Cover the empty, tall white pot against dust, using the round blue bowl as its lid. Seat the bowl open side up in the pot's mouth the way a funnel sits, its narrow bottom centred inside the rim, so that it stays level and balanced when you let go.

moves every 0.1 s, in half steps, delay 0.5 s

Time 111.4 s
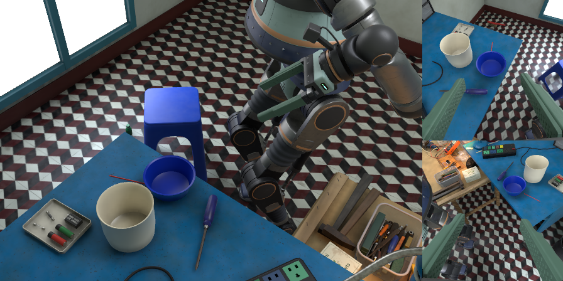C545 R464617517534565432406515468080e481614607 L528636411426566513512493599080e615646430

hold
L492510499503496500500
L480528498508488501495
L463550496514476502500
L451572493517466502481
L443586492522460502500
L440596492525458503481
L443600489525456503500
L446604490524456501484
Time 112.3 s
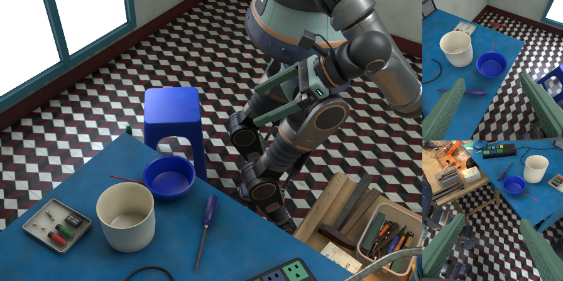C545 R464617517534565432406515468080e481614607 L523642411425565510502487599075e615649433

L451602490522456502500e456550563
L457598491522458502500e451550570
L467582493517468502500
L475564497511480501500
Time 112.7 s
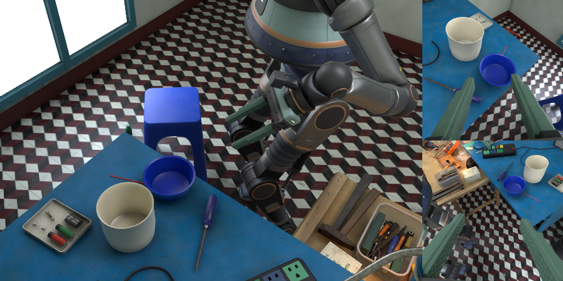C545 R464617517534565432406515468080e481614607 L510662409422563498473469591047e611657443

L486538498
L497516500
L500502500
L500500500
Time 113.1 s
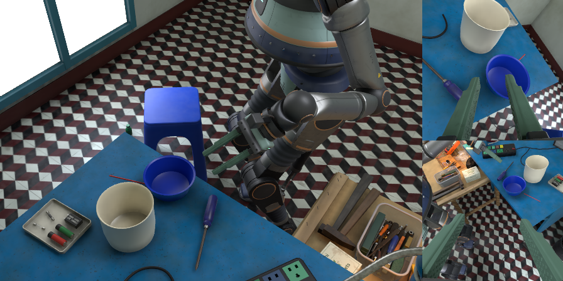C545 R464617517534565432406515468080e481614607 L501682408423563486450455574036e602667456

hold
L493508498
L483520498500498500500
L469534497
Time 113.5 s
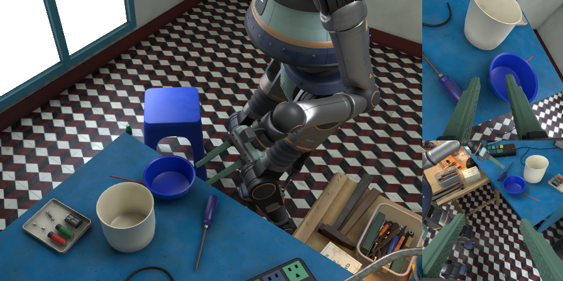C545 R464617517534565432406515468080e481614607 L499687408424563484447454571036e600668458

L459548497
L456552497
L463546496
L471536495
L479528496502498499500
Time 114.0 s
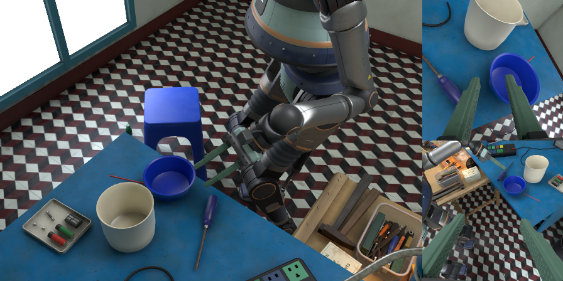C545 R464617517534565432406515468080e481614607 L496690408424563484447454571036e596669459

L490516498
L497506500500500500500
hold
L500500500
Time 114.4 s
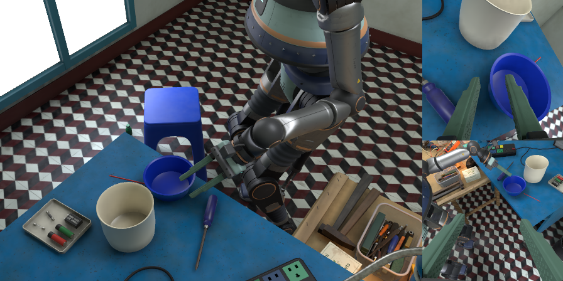C545 R464617517534565432406515468080e481614607 L487701407424563484447454571036e589672458

L500500500500500500489
L498500501
L497500503500500500468
hold
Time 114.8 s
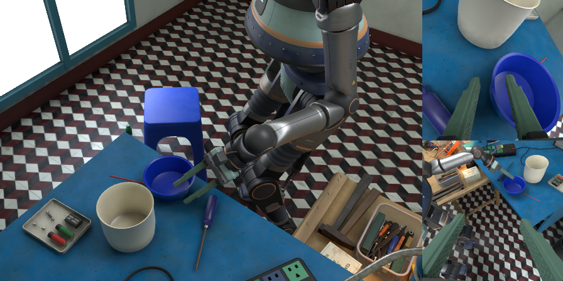C545 R464617517534565432406515468080e481614607 L485704406424563484446454570036e588672458

hold
hold
hold
hold
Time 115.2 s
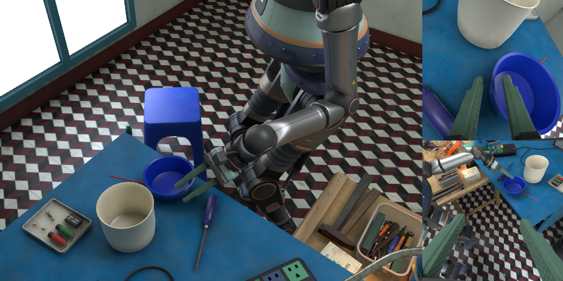C545 R464617517534565432406515468080e481614607 L485704407424563484446454570021e588672458

L500480500
L499456498
L494430492
L489414486
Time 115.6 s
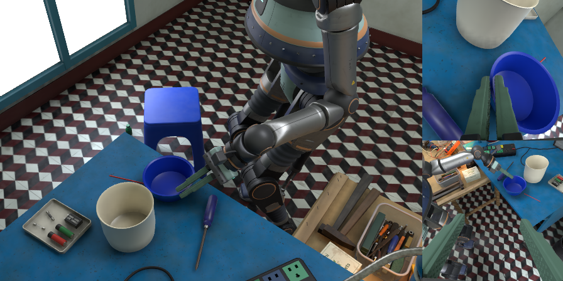C545 R464617517534565432406515468080e481614607 L484703407424563484446454570006e588672458

L486404483
L482400478
L472412461500502500500
L461432442
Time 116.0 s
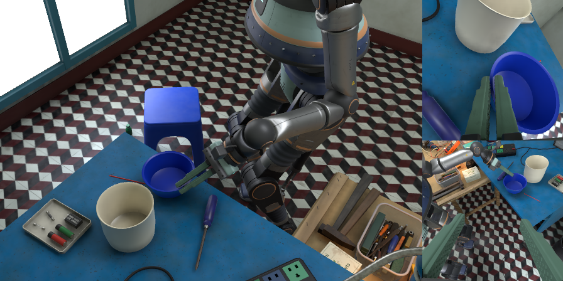C545 R464617517534565432406515468080e481614607 L484695406424563484446454570006e587672456

L455458428
L454482427
L461498439
L472506456
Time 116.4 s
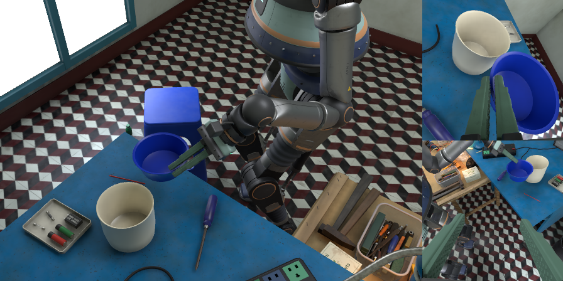C545 R464617517534565432406515468080e481614607 L480674400424563484446454571006e578670443

L485506478
L495502494
hold
hold
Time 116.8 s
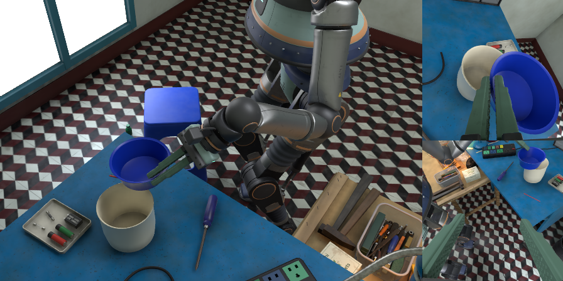C545 R464617517534565432406515468080e481614607 L470669385425564484447454571006e567665430

L497502490e491502502
L491504479500500503500
L487506467
L483510460
L485528466498498501500
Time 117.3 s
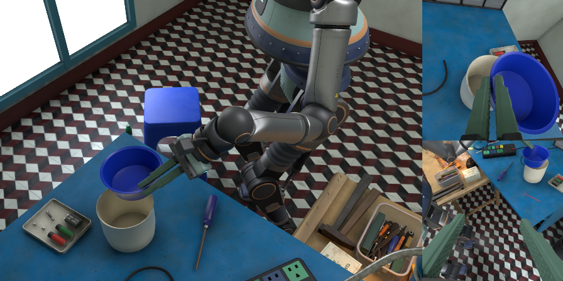C545 R464617517534565432406515468080e481614607 L468670382424564484447454571006e565664429

L490546478
L497548490
L500538497
L500528500
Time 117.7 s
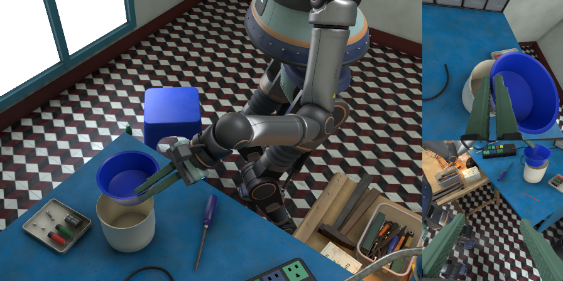C545 R464617517534565432406515468080e481614607 L466671377424563484447454571006e562662427

L500518500
L501514502
L501512502
hold
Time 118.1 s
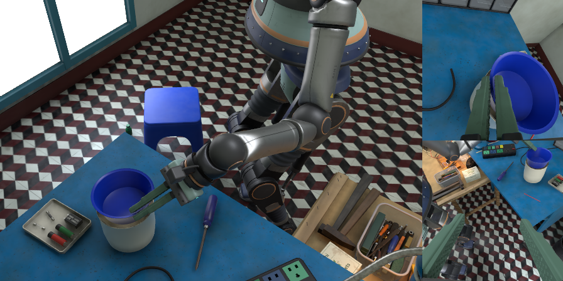C545 R464617517534565432406515468080e481614607 L464680373423562483447454571006e562663428

hold
hold
L500500500500500500518
hold
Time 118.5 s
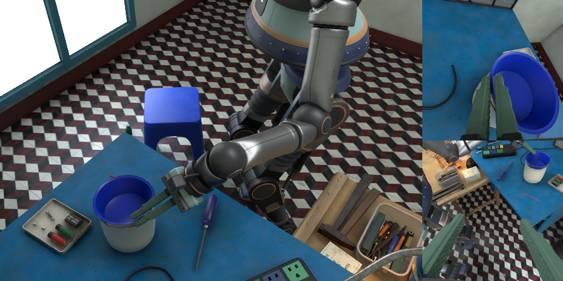C545 R464617517534565432406515468080e481614607 L464684373424562483447454571006e562664429

hold
hold
hold
hold
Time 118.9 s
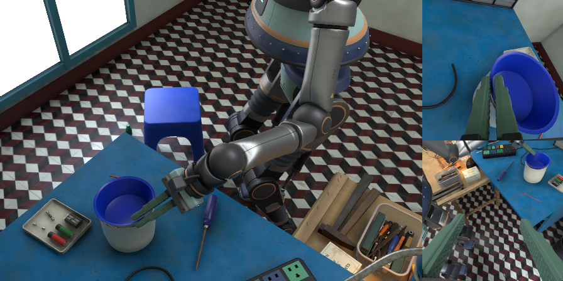C545 R464617517534565432406515468080e481614607 L464684373423562483447454571009e562664429

L506492501500500500521
L517478502
L528460503500500500540
L541444506500502500540e525498496
L546436509500502500537
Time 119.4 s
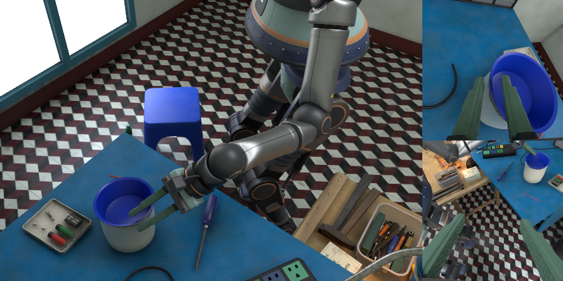C545 R464617517534565432406515468080e481614607 L464684373423562483447454571024e562664429

L546436509
L541444506
L532454505
L521472504
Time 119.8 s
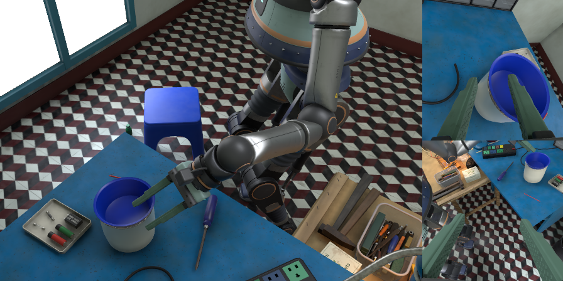C545 R464617517534565432406515468080e481614607 L470676374423562483447454571053e566663428

L508488501
hold
hold
L500500500
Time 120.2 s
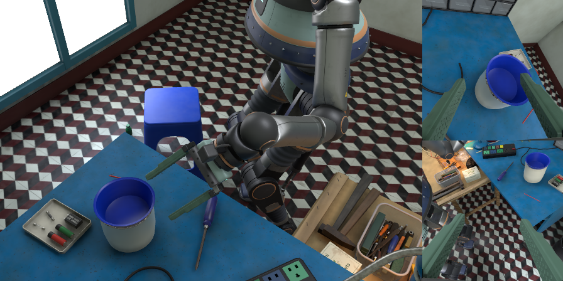C545 R464617517534565432406515468080e481614607 L479664375423562483447454571080e572662426

hold
hold
hold
hold
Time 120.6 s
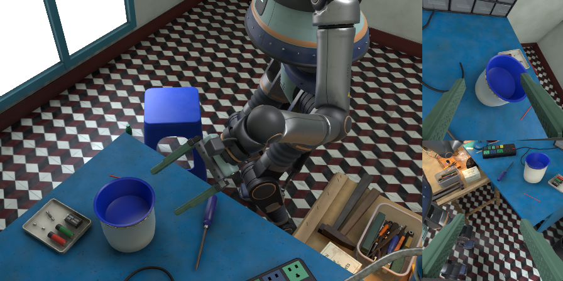C545 R464617517534565432406515468080e481614607 L481663375423562483447454571080e572662426

hold
hold
hold
hold
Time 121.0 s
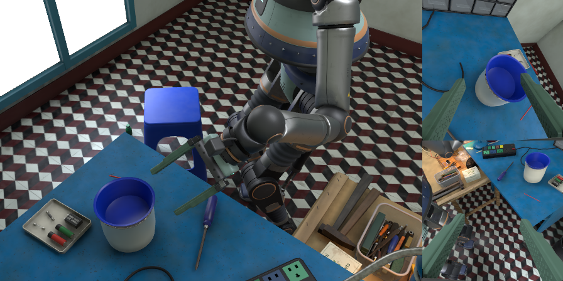C545 R464617517534565432406515468080e481614607 L481662375423562483447454571080e572662426

hold
hold
hold
hold
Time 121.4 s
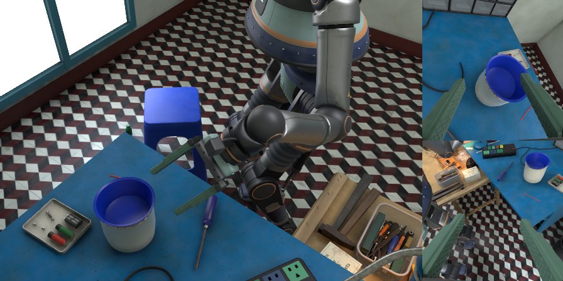C545 R464617517534565432406515468080e481614607 L481662375423562483447454571080e572662426

done
